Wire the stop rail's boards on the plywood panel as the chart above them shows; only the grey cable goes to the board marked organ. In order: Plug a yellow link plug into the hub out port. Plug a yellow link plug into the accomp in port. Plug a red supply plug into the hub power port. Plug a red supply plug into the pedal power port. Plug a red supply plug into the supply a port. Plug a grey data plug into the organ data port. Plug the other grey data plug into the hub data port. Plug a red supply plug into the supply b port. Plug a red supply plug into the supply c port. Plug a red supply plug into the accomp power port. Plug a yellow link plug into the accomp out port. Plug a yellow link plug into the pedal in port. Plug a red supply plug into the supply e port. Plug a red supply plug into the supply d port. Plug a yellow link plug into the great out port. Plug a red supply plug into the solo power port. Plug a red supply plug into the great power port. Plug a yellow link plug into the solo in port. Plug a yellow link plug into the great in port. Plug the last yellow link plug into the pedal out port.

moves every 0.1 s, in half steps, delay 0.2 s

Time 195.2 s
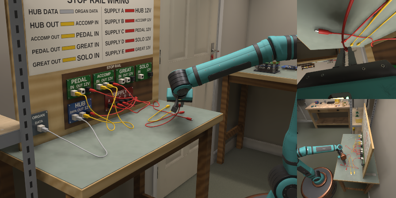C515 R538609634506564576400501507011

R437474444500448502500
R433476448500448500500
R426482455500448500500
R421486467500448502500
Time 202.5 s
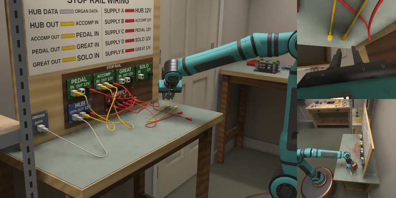C515 R527612674495573568400500492032

R502530498500498500500
R502546496
R502550496
R502544496
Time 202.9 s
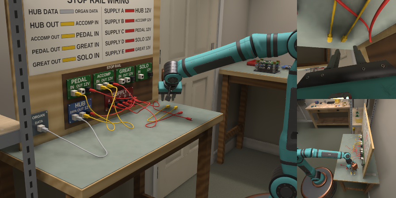C515 R527615674495573568400501492042

R502534498
hold
hold
hold
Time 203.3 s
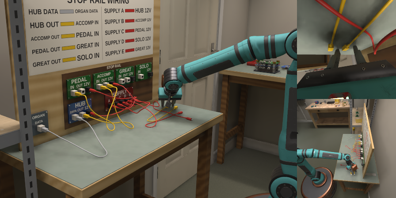C515 R527622674495573568400501492042

hold
R500498498500500500460
R500498498500500500460
R500498498500500500460
R502498498500500502477
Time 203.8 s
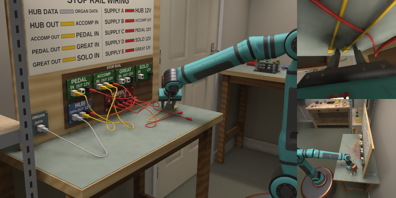C515 R527623674495573568400501492032

R502494498
R502480498
R505460492500498500500
R514438473500490500500
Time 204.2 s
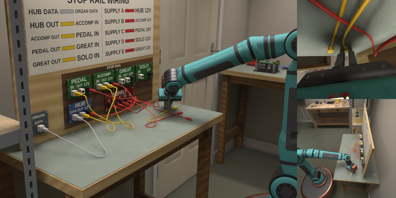C515 R527623673494573568400500492012

R522420450502482500500
R523408426502472500500
R517402407502464500500
R504398401502458500500
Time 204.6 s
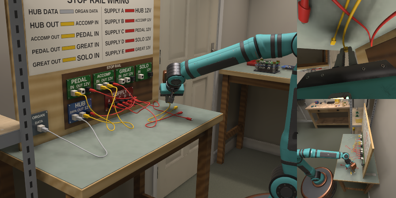C515 R529614669491573568401500486012

R490392400502454500500
R475392402502454501500
R459394402501454503500
R442402403501454503500
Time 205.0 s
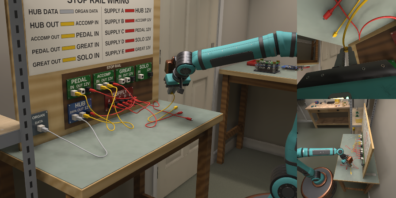C515 R529598655476572565406501465012

R426410405501454503500
R407424408501454503500
R394440414502454501500
R379462435502454501500
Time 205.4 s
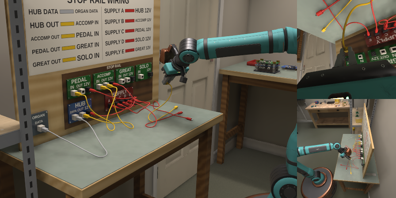C515 R520584640461571558417501444012

R372484457500456503500
R379504486500466503500
R397518508500476503500
R422522520500486503500
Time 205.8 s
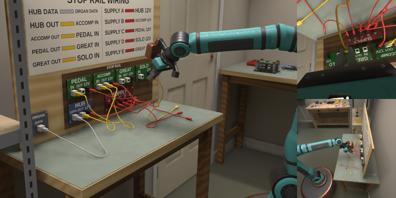C515 R502578630448571548433501426012

R447522523
R470512516
hold
hold
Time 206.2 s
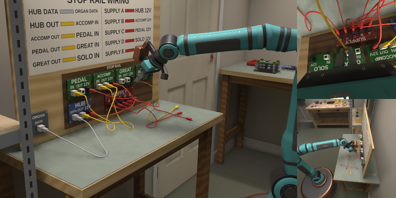C515 R489581632444571543439500421012

hold
hold
R500500503
R490498510
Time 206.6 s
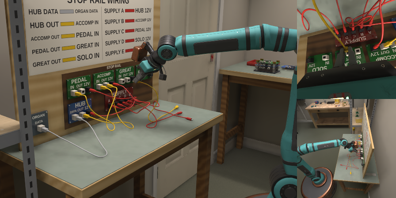C515 R488582633444570543439500421012

R479498519500498500500
R473498521
R476498518
R481496515
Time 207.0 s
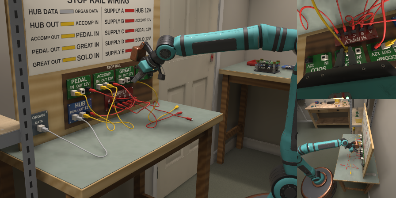C515 R486582635444571543439500420012

R485496514
R487498512
R487498512
R486498511501500502500
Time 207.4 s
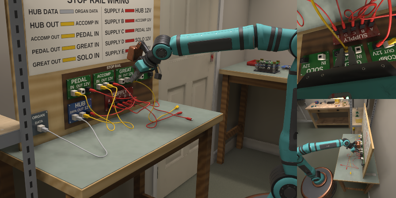C515 R483582637443570543440500420012

R484500512502500503500
R484500512
R484500512504500505500
hold
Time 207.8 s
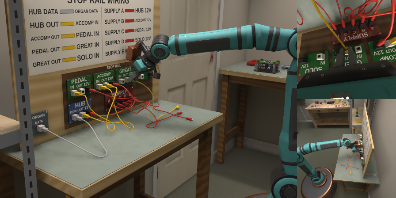C515 R482582638444571543440500420012

hold
R498498501501498502500
R505498496500498500500
R508498497
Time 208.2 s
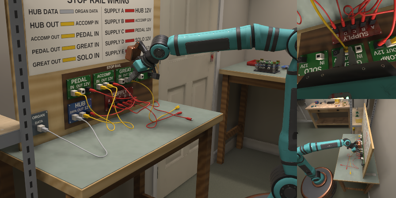C515 R481582639444570544439501420012

hold
hold
hold
hold
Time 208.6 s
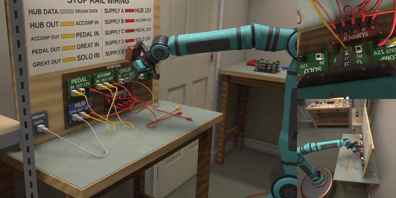C515 R481582639443570543440501420012

hold
hold
hold
hold
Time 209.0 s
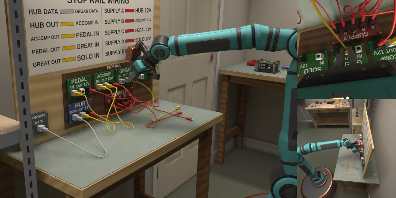C515 R481582639443570543440501420012

hold
hold
R505498496499502498520
hold
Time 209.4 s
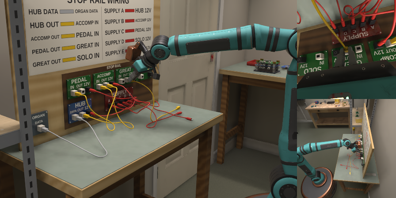C515 R481582639443570543440501420012

R505496496
hold
R509494496
R523484487
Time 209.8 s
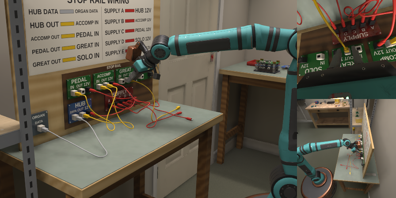C515 R482582638443570543440500420032

R543476477500506500500
R562470473501520502500
R572472472501534502500
R580476474501546502500
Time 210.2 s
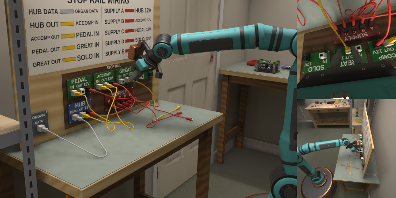C515 R485580636444570544439500421032

R582482481503550503500
R583492487503552503500
R586504495503554503500
R585518504504554501500
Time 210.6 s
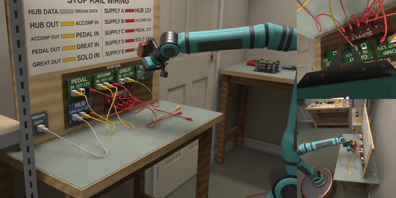C515 R497577633455569556422500437032

R582528513504554501500
R579534518504554500500
R576540522503554499500
R572544525502554501500
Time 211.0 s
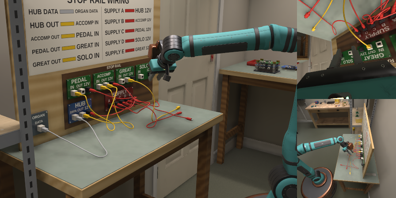C515 R510580633471568568408500461032

R572548526502554499500
R570550526504554501500
R569550527504554499500
R568552528504554498500
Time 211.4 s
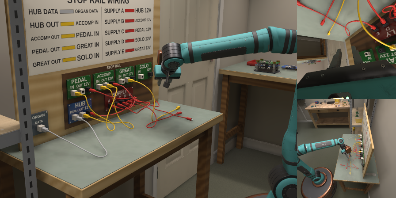C515 R520587637491567574401500488032

R566552527504554498500
R566554524504554498500
R559562522502550500500
R549574519502538500500
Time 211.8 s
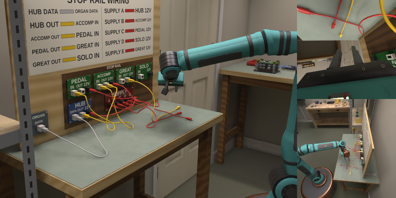C515 R530595641512565575401500517032

R535582515502524499500
R524574509
R514558503
R507534502
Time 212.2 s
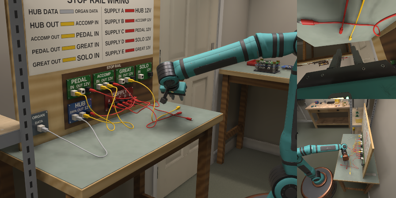C515 R538606644527564572407500536032

hold
hold
hold
hold
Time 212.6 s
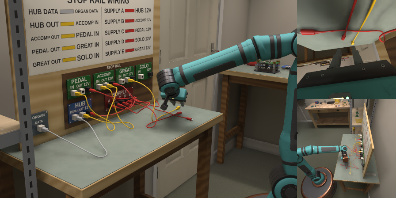C515 R539612645528564572407500537032

R503514503498498501504
R504530505498496501500
R505546507500494500500
R505550507500494500500
R504546505
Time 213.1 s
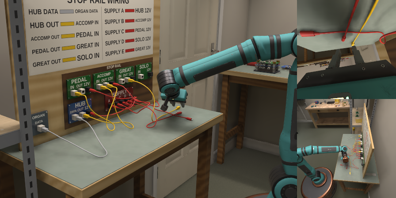C515 R539614645527564571407500536036

R505534502
R502520499
hold
hold
